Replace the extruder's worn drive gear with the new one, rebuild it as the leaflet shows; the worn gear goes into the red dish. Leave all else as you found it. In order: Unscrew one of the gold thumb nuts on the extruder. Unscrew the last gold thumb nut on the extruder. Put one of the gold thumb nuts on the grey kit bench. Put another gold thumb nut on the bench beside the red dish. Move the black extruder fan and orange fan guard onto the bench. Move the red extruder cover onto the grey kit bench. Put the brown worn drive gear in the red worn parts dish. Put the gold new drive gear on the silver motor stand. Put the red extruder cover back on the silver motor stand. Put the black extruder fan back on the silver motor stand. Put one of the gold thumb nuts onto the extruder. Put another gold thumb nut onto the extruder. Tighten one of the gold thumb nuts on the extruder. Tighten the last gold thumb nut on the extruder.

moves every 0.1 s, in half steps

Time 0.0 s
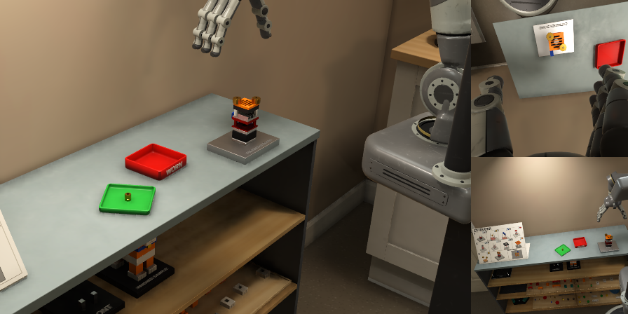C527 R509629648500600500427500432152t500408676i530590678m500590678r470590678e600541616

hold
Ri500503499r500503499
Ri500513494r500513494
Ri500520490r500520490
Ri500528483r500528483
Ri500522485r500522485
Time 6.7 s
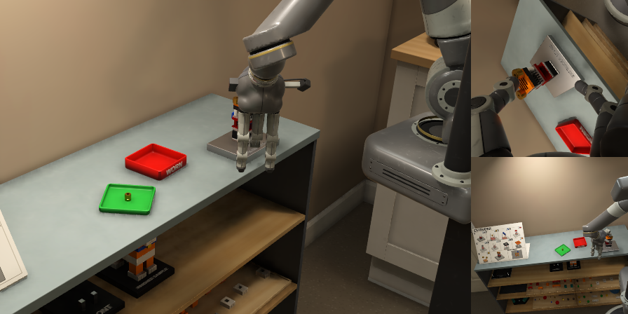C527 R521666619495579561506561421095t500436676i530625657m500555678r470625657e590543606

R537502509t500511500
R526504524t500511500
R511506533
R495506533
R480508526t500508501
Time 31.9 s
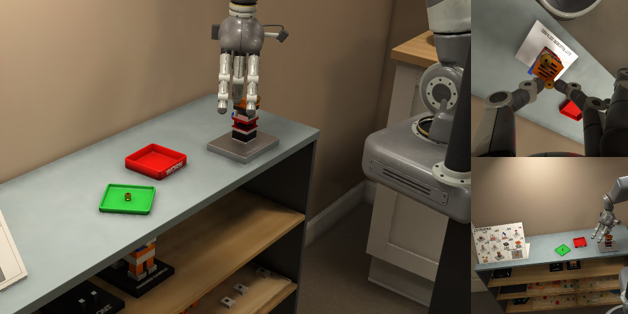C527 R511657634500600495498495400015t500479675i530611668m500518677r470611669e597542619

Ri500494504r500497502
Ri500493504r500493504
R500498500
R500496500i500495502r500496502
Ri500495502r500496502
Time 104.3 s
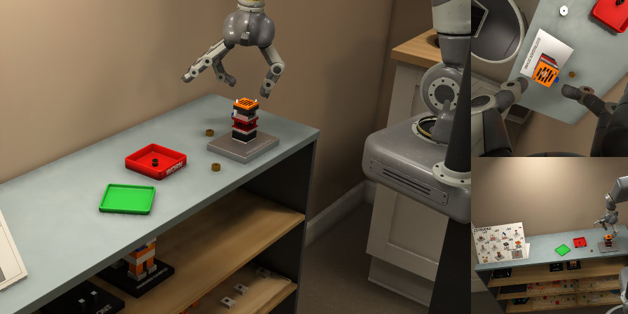C527 R514654636498600500402498521050t500454673i530625656m500528660r470625657e601540614

R485496511500542500500t500512485m500496500
R483496511500540498500t500510490
R483496511500540498500t500508495m500499500
R485498513500542500500t500506499
R485496511500542500500t500505501
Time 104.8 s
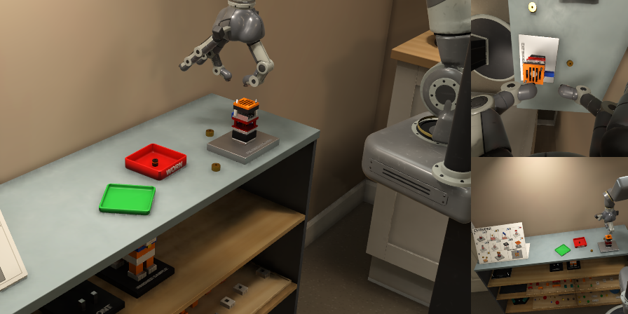C527 R509653640499600500419499559031t500469657i530625656m500524660r470625657e597542616

R483496511500540500500t500504501m500499500
R483498511500540500500t500505500i500496503m500496499r500497503
R485496511500540500500t500502500i500499500m500500501r500500499
R485496511500542500500m500501500
R485496513500542500500
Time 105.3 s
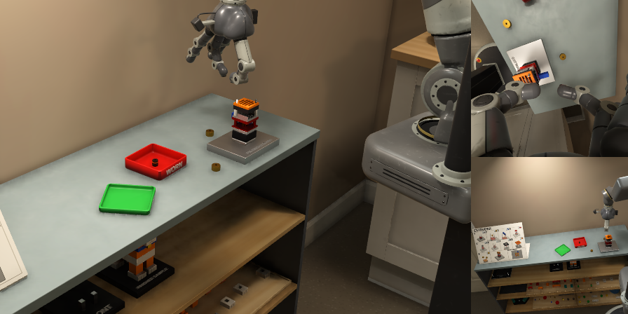C527 R505651643500600500449500586026t500474658i530623658m500523660r470622660e592543618

R485496513500540500500i500501499r500503497
R483498511500540500500i500500501r500503497
R483500511500542500500i500500501r500503497
R485500511500542502500i500500501
R487508511500540502500r500503497
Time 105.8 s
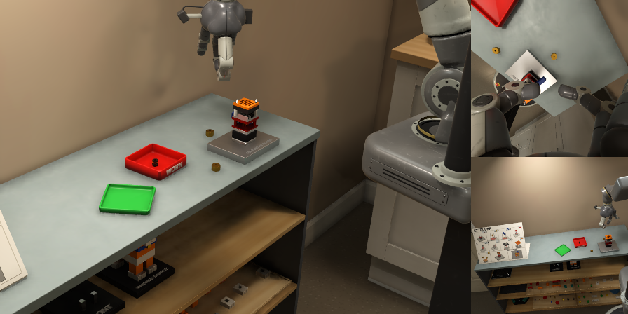C527 R500651646500600500488500599027t500474658i530625657m500524660r470618662e588545619

R485516511500536500500r500503497
R487524511500532500500i500501499r500503497
R491530507500526500500r500504497
R492534505500520502500i500502498
R494540504500516502500
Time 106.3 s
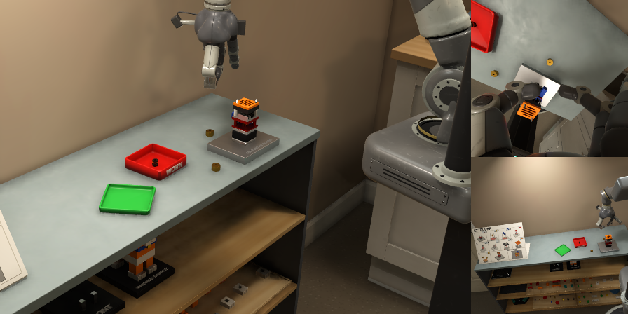C527 R497658648500600500517500599027t500474658i530623659m500524660r470618663e582548621

R496544504500512500500r500505496
R496544502500508500500i500503497r500505496
R498544500500506500500
R500544500
R500544500r500502498
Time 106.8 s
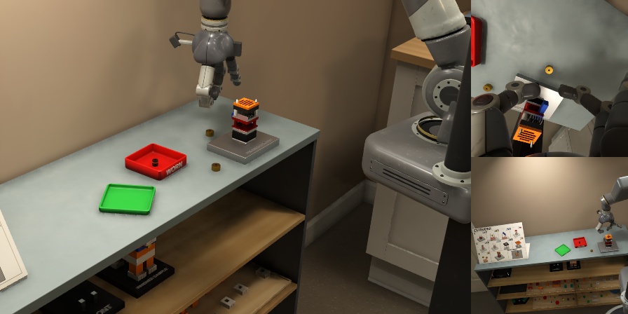C527 R496671649501600500525500597027t500474658i530623659m500524660r470623659e576551623

R500542500500500502500
R500536500
R500526502r500503497
R502518500
R502512500
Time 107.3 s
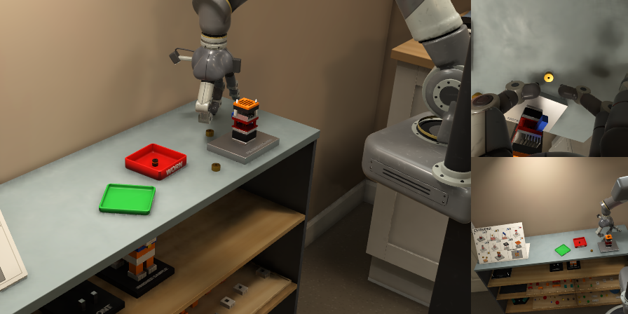C527 R496680649500600500525500597027t500474658i530623659m500524660r470623659e573554625

hold
R500502500
R500500500
hold
R500500500
R500510500
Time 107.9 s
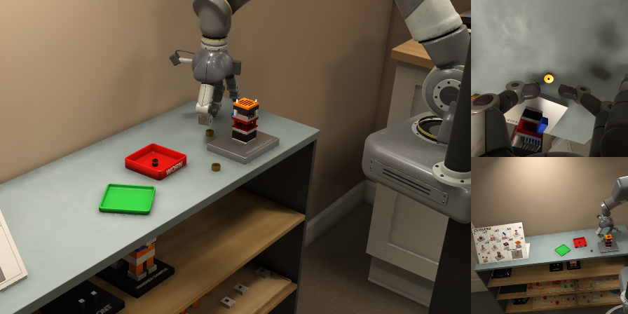C527 R496681649500600500525500597027t500474658i530623659m500524660r470622659e573554625

R500524500
R500534500
R500536500
R500532500
R500522500
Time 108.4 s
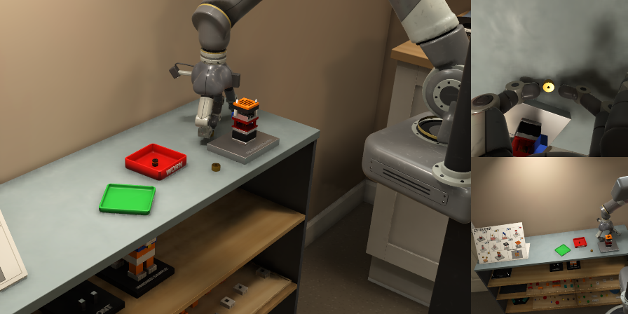C527 R496689649500600500525500597027t500474658i530623659m500524660r470622659e569557627

R500510500
hold
hold
Rt500505500i500502498m500495500r500502498
hold
Rm500495500
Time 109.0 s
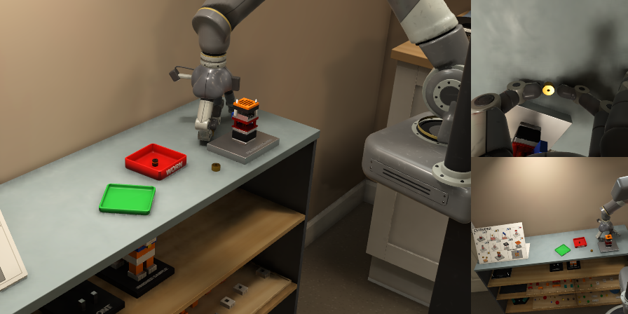C527 R496690649500600500525500597021t500477658i530622660m500521660r470622660e568557627

Rt500503500m500495500
Rt500499500m500495500
Rt500500499i500502498m500498499r500502498
Ri500498501m500497498r500498501
Rt500502499i500495504r500496504
Rt500504499i500495504m500496498r500495504
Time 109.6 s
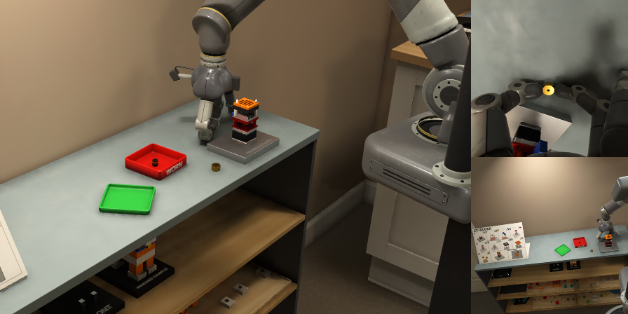C527 R496690649500600500525500597017t500477658i530617663m500517660r470618663e568557627

Ri500497503r500496503
R502502498i500497502r500496503
Rr500495503
Ri500496503r500495504
R500498500i500494504r500494504
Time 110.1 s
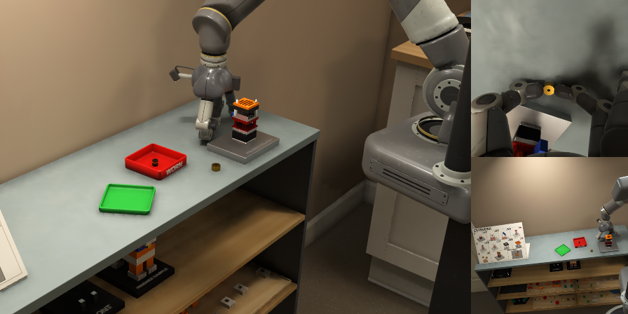C527 R496690649500600501524499597015t500478658i530615665m500517660r470615665e568557626

R500492500
R500480500r500497502
R500464500i500496503r500496502
R504450496i500496503r500496502
R511442489500498500500
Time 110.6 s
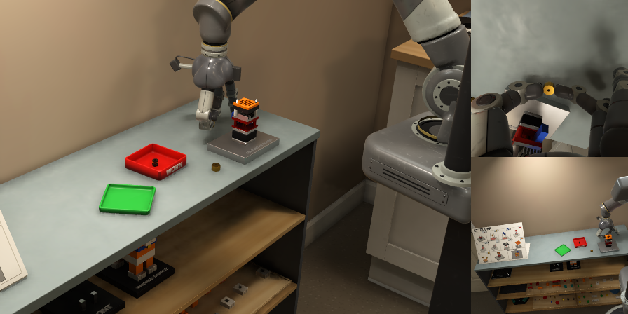C527 R497682649500600500525500597015t500478658i530608670m500517660r470608670e572554625

R517438483500496500500i500500499r500495503
R522438478498496500500
R526440476498496500500i500501499m500496499
R526440474498496500500i500496502
R526440472498496498500
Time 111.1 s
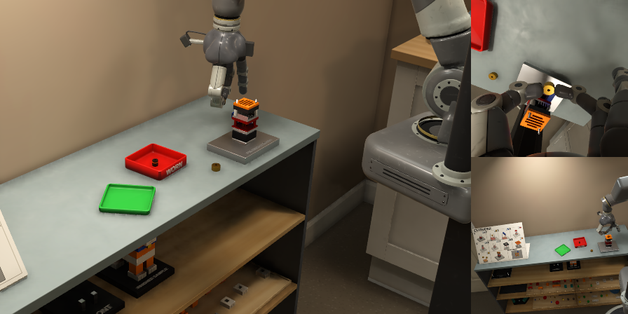C527 R503665642499600499521501598015t500478658i530607670m500517660r470603673e585546618

R524440474498496498500
R524444474498496498500
R522450476498496498500
R519464480498496500500
R515480485498496500500
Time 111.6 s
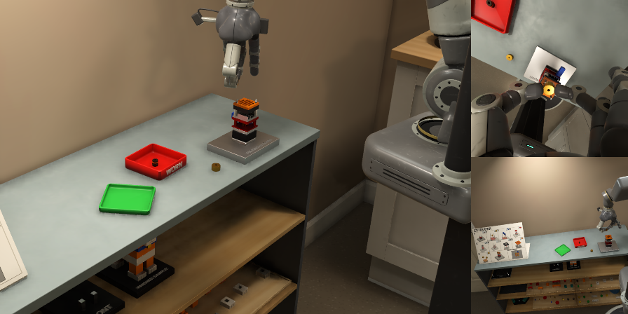C527 R509651636499600498517502599015t500478658i530603672m500517660r470603673e597541613

R511498489
R506520494
R502530498
R500524500
R502512500
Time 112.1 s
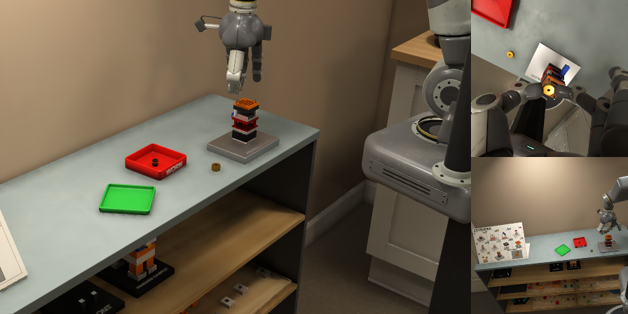C527 R511655634499600497516503599015t500478658i530603672m500517660r470603673e596541613

R502504500
hold
hold
R500508500498500500500
R500516500496500500500
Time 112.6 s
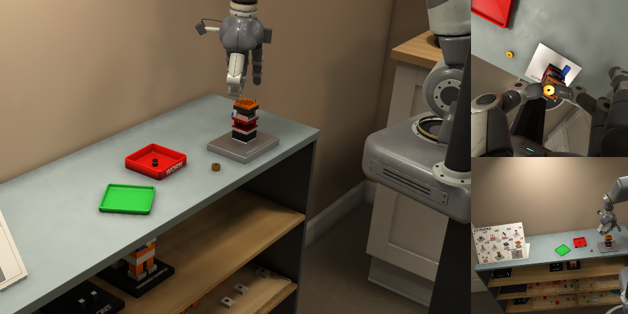C527 R511657634499600496516504599015t500478658i530603672m500517660r470603673e596541613

R500516500
R500512500
R500510500
R500508500
R500508500
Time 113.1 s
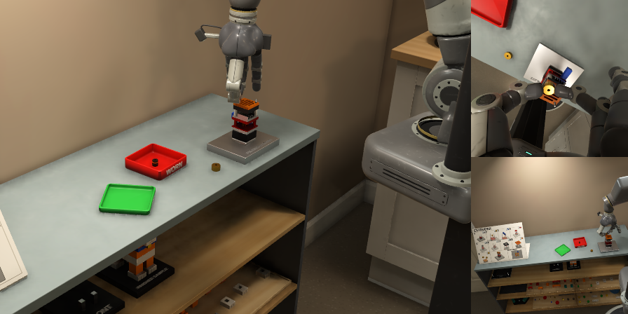C527 R511660634499600495516505599015t500478658i530603672m500517660r470603673e594542614

R500508500
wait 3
Rt500502499m500497499
Rt500501500m500499500
Rt500499500m500501500
Rt500498500m500502500
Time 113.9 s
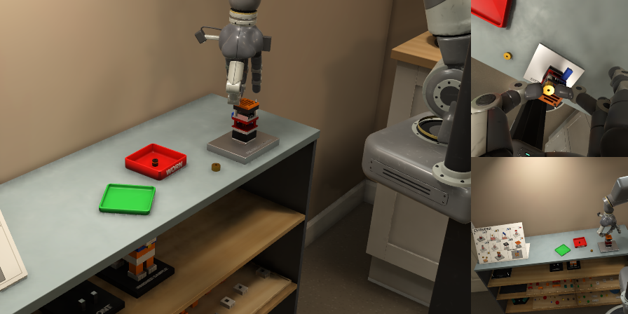C527 R511661634499600496516505599017t500478658i530603672m500518660r470603673e594542614

Rt500496500m500504500
Rt500495500m500505500
Ri500510494m500505500r500511493
Rt500499500i500514491r500516489
Ri500515490r500516489
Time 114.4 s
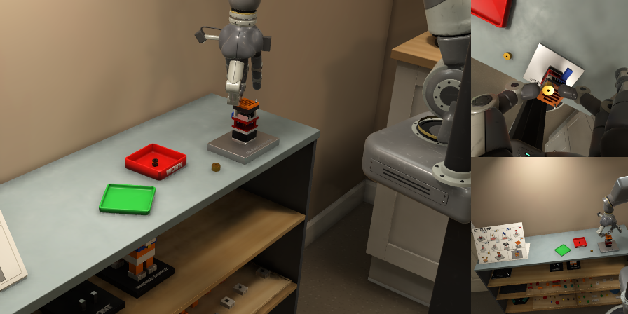C527 R511661634499600496516505599027t500473658i530613666m500524660r470614665e594542614

Ri500512491r500512491
Ri500508493r500507494
Ri500505496r500504496
R500496500
R500480500i500501499
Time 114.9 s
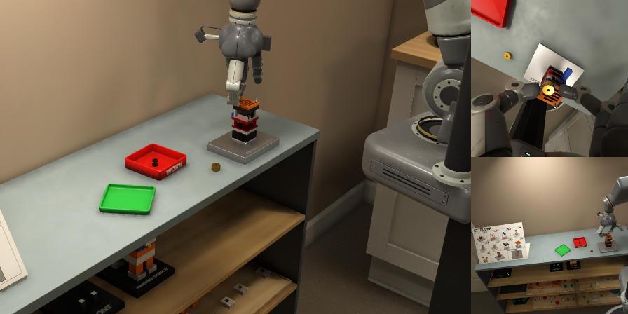C527 R511660634499600495516505599027t500474658i530625657m500524660r470624657e594542614

R500462500r500501499
R502444498500494500500i500501499
R500440496500482500500i500503497
R495466488500460500500i500505496
R492498481502440498500
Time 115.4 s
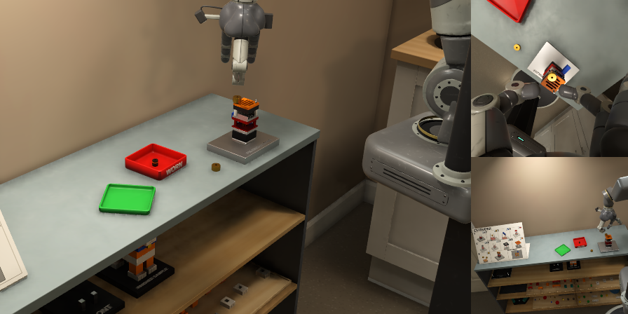C527 R510649632499600496494504600027t500474658i530624658m500524660r470624657e599540612

R490516477502428498500i500503497
R490520475500422500500i500500499
R492522475500420500500
R492522477502422500500
R492522477500422502500i500501500
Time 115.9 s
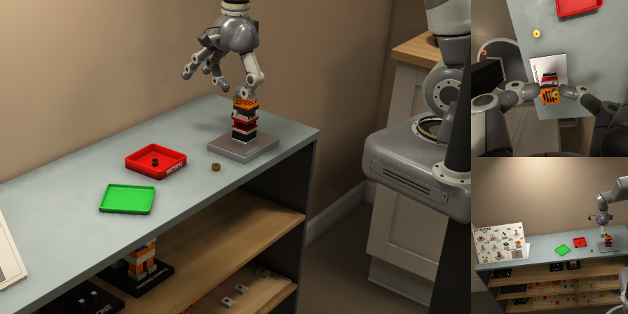C527 R508655625502600498427503568027t500474658i530624657m500524660r470624657e594542613

R492520475500422502500
R494520476500422502500
R492522477500422500500
R492522475500422500500e487508513
R492520475500422502500e491506513
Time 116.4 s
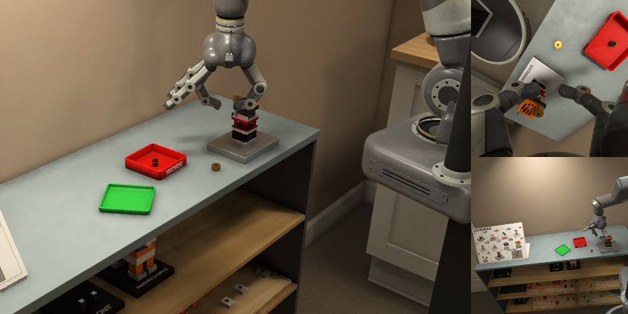C527 R505661618502600500400502497027t500474658i530625657m500524660r470624657e591543615

R492520477500422502500
R492520477500422502500
R492520477500422502500
R492520475500422502500
R492522475498422500500
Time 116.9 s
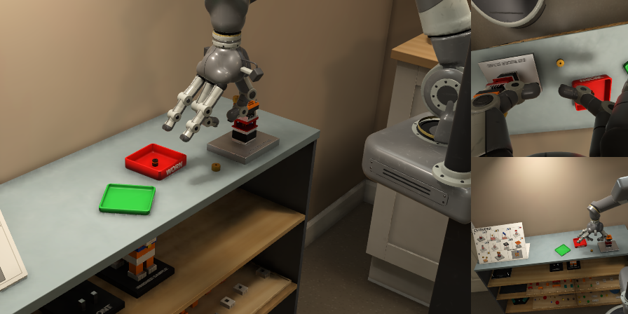C527 R503666611501600501430501428027t500474658i530625657m500524660r470624657e587545618

R492522477498422500500
R492520479500422502500
R492522477500424502500
R494534480498438500500
R495544486498456500500
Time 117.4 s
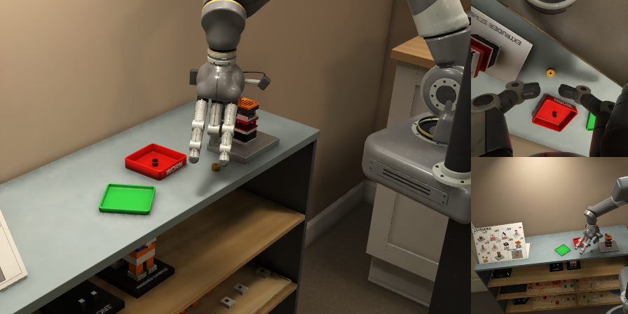C527 R501674605501600500491500400027t500474658i530625657m500524660r470624657e581549622

R497544492500478500500
R500534496
R500516500
hold
hold
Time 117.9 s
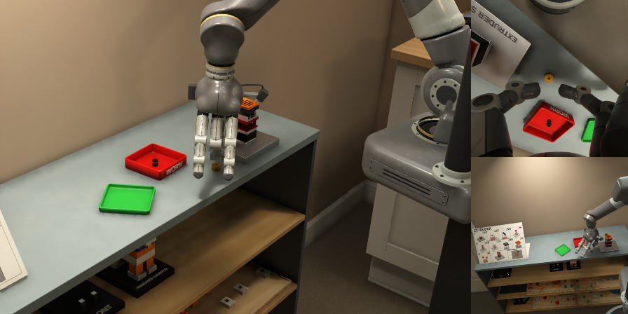C527 R501680605500600500497500400027t500474658i530625657m500524660r470624657e577551624

R502500500
R502502500
R500512500
R500522500
R500534500
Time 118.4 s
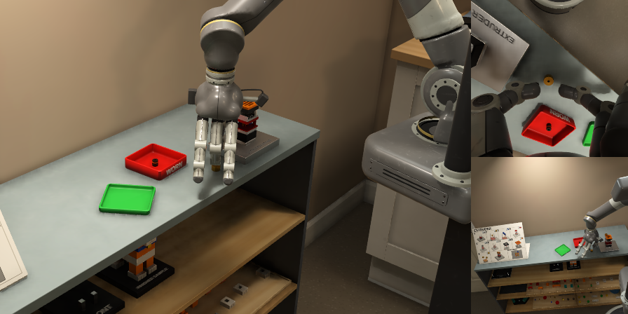C527 R501684605500600500497500400027t500474658i530625657m500524660r470624657e575552625

R500538500500498502500
R500532500
R500522500
hold
R502502500
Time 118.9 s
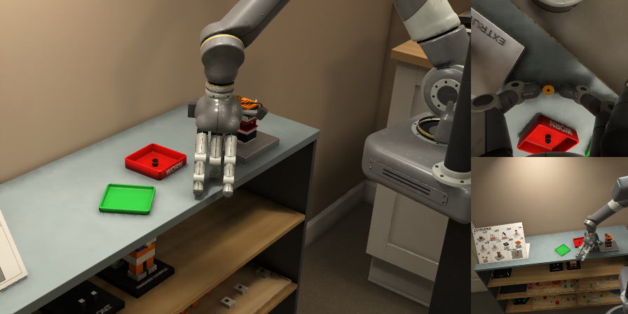C527 R501690604500600500498500400027t500474658i530625657m500524660r470624657e571555626

hold
Rt500504500m500495500
Rt500505500
Rm500495500
Rt500504500m500494500
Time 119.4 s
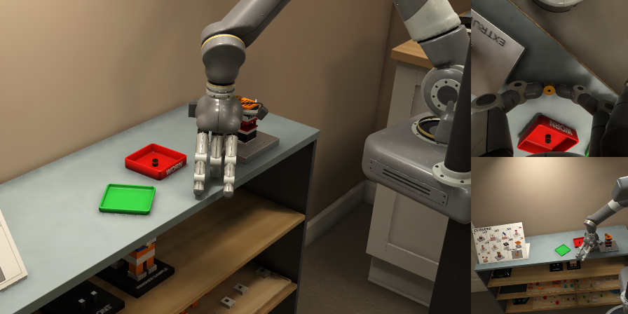C527 R501690604500600500498500400018t500478658i530625657m500519660r470624657e572555626

Rt500503500
Rt500499499m500499499
Rt500500498i500498502m500497497r500497503
Rt500501498i500494505m500496497r500495505
Rt500503499i500492507m500495498r500493506
Ri500492507m500496499r500492506
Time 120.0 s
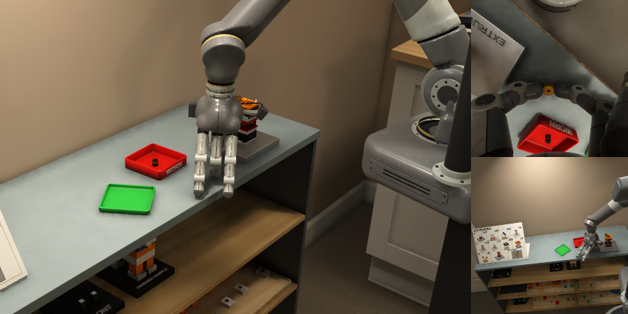C527 R501690604500600500498500400015t500478657i530620661m500517659r470620661e572555626

Ri500493506r500492506
Rr500492506
Rr500492505
R500500502r500492505
R500494502t500503499m500495499r500492505
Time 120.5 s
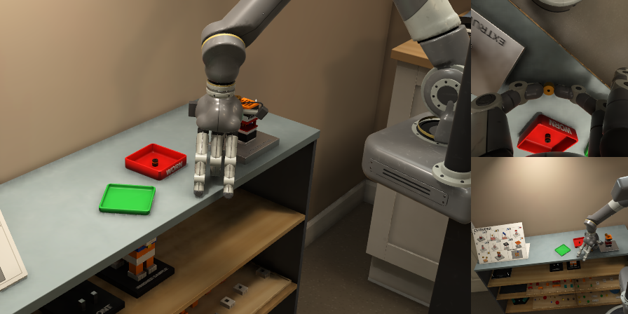C527 R501690604499600499498499400015t500478658i530611668m500517660r470614665e572555626

R500484502r500492505
R500468500r500493505
R500452500m500496498r500494504
R502440502
R504436506
